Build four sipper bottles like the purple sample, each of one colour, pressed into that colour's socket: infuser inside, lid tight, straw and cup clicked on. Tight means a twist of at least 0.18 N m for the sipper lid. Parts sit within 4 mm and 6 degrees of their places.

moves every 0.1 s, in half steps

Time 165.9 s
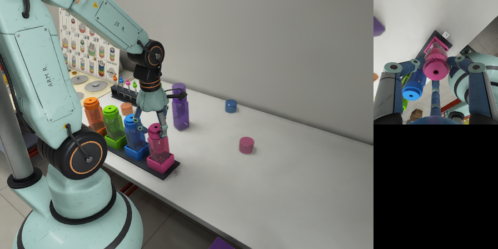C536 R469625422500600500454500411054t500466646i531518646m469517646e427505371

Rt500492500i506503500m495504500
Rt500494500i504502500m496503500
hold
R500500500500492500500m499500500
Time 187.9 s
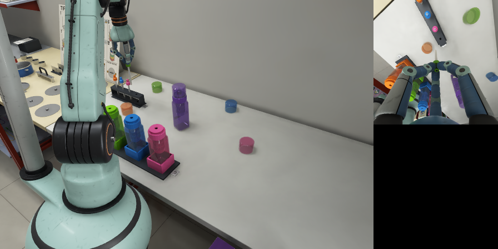C536 R429606516500600501599500490005t500491646i510506646m491505646e437523433

R492458408
R489462405
R489466405
R489470405
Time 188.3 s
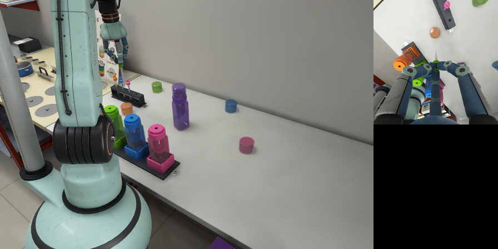C536 R427598495500600501599500490005t500491646i510506646m491505646e437512414

R489474401
R489476403
R489478403
R489480401
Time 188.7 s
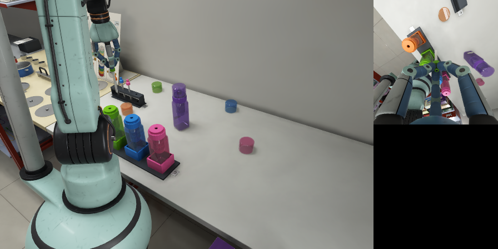C536 R425592474500600501599500490005t500491646i510506646m491505646e439507393

R487484401
R489492403
R491508422
R494520446
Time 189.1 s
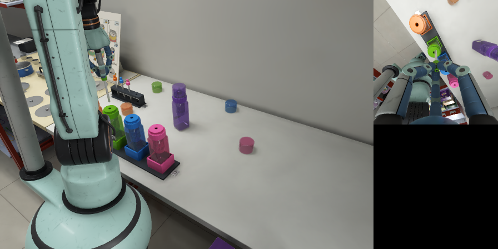C536 R423592455500600501599500490005t500491646i510506646m491505646e443506374

R497516474
hold
Rm516492490
hold
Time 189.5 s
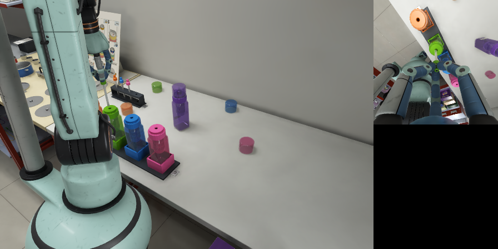C536 R423593453500600500599500490005t500491646i510506646m491505646e443506372

hold
R498504502498500498500
R498510502495500494500
R498518502
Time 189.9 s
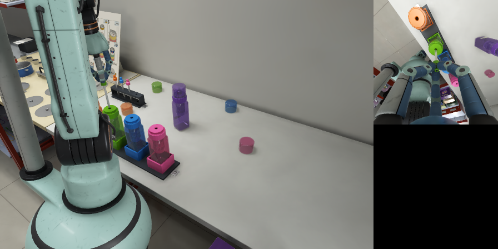C536 R423595454503600498599497490005t500491646i510506646m491505646e443506374

R498520500
R500512500
hold
hold
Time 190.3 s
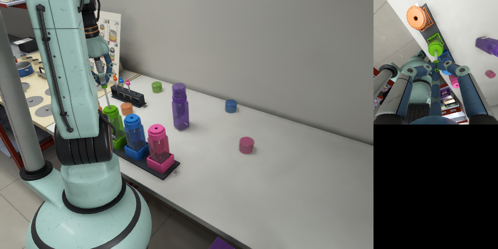C536 R423597454503600498599497490005t500491646i510506646m491505646e443506375

R500532500i483493490
R500564498
R500576500
R500574500
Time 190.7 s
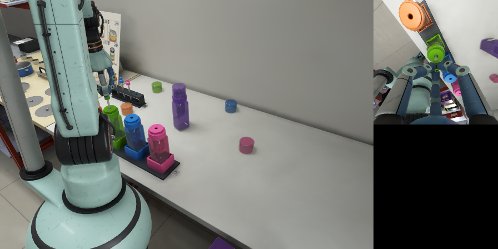C536 R423610454503600498599497490005t500492646i510506646m491505646e442506380

R500560500
R500540500
R500528500
R500522500
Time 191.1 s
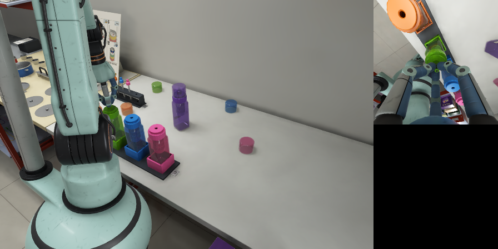C536 R423618454503600498599497490005t500492646i510506646m490505646e441506386

R500518500
Ri485491491m516491491
R500516500t500508496i489493494m512494494
Rt500504498i494496497m507497497
R500514500
R500504500
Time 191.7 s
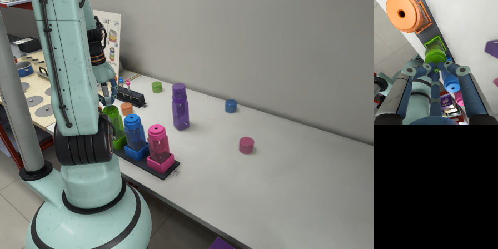C536 R423618454503600498599497490006t500491646i510506645m490505646e441506386

R500494500
R500492500t500506498i493496497m508496497
Rt500507497i491495496m510495495
Rt500508496i490495494m511494494
Rt500509495i489494493m512494493
Rt500507497i491495495m509495495
R500500500t500502499i497498499m503498499
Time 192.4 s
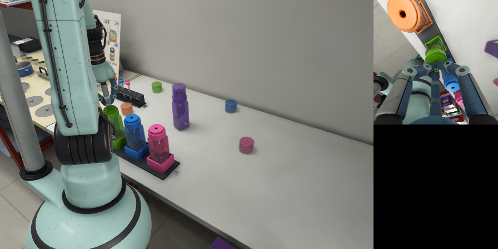C536 R423618453503600498599497490006t500491647i510506646m490505647e441506385

R500498500t500499500i501501500m499501500
R500476504t500496500i503502500m497502500
R498452514t500495500i504503500m496503500
R493454547t500487500i509505500m490506499
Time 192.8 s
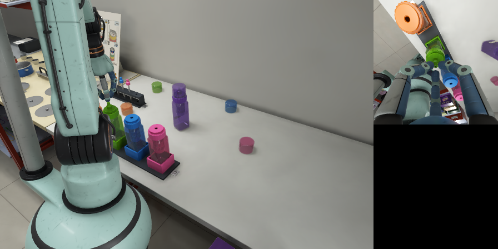C536 R422611456502600499599497490014t500486647i513508646m486507647e441506383

R491470582t500490500m492505500
R490488604500500500500i505503500m495503500
R488498612
R488504610502500502500
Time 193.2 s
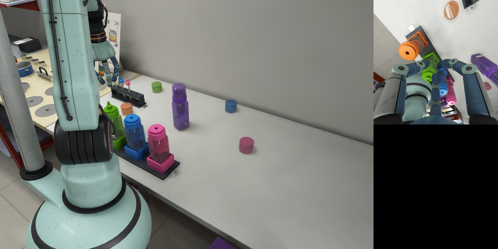C536 R420609478502600498599497490030t500477647i520511646m480511647e438508400

R488506610
R488508612
R487512614
R486514612502500502500
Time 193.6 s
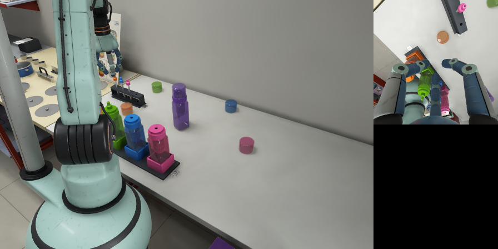C536 R416610503502600498599498490030t500477647i520511647m480511647e434516421

R488516612
R488520610
R488526610504500502500
R488534608
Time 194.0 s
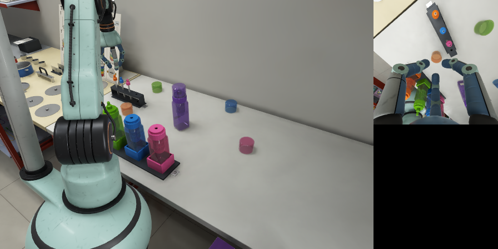C536 R413615526501600499599499490030t500477647i520511647m480511647e430530441

R489542600
R491556578
R495560547
R498538520
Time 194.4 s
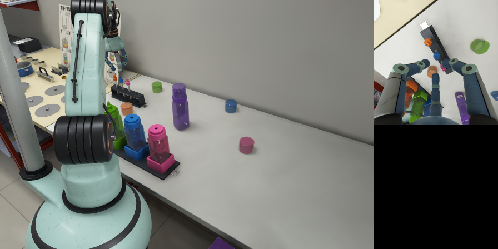C536 R412626540500600499599499490030t500477647i520511647m480511647e427547456

R501514506
R500500502502500502500
R500500500
hold
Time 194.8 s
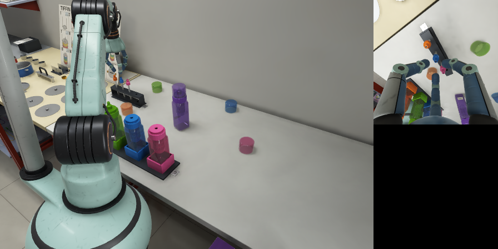C536 R412627541500600500599500490030t500477647i520511647m480511647e427548457

R500504498
R500522498
R500540498
R500544498
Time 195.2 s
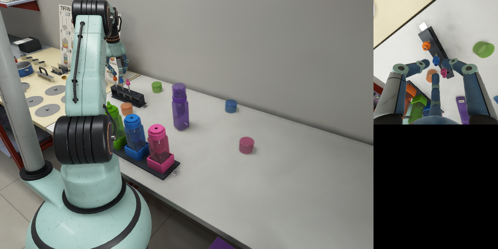C536 R411632541500600500599500490030t500477647i520511647m480511647e427549457

R500540498
R500524500
hold
R500500500
hold
Rt500505500i496498500m505498500
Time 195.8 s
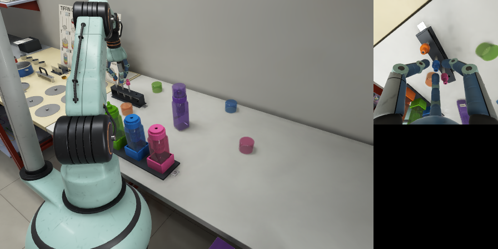C536 R411637540500600500599500490030t500477647i520511647m480511647e427550458

hold
Rt500505500i496498500m505498500
Rt500505500i496497500m505497500
Rt500505500i496497500m505497500
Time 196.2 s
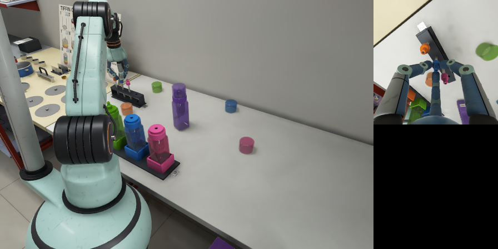C536 R411637540500600500599500490017t500484647i515509647m486508647e427550458

Rt500505500i496497500m505497500
Rt500505500i495498500m505497500
Rt500505500i495498500m505497500
Rt500506500i495497500m505497500
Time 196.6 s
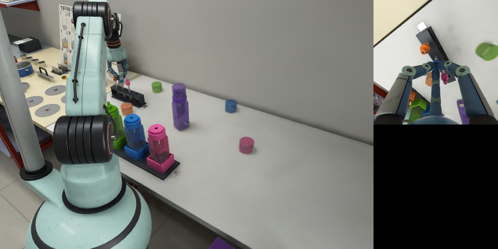C536 R411637540500600500599500490008t500489647i511507648m490506648e427550458

Rt500503498i495497497m505497497
Rt500508495i489494493m511493492
Rt500512491i484490488m517490487
R500494500t500513492i484491489
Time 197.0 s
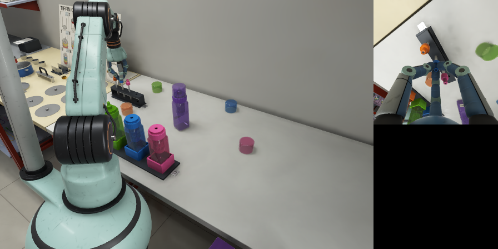C536 R411637540500600500599500490005t500490646i510505646m491505646e427550458

R500466500m516491489
R500432500t500512494m516492490
R500412496
R498408486
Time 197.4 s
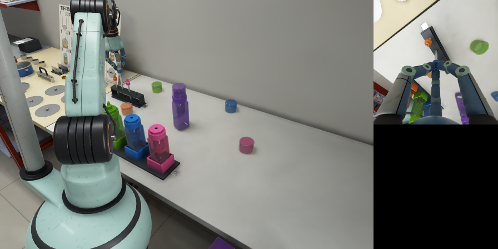C536 R411622540500600500599500490005t500490646i510505646m492505646e427546455

R499420456
R503438423
R507450403
R510456394
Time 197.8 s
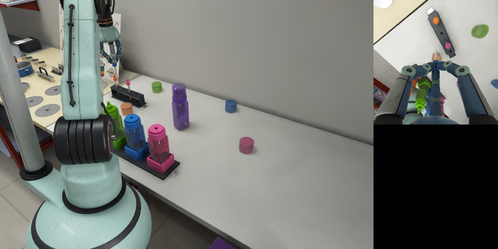C536 R413608523500600501599500490005t500490646i510505646m492505646e430530441

R512462396
R516464396
R520466395
R524466395
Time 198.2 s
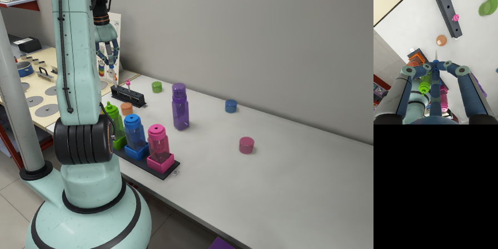C536 R417601500500600501600500490005t500490646i510505646m492505646e434515420

R528468394
R529470396
R531470398
R537472397
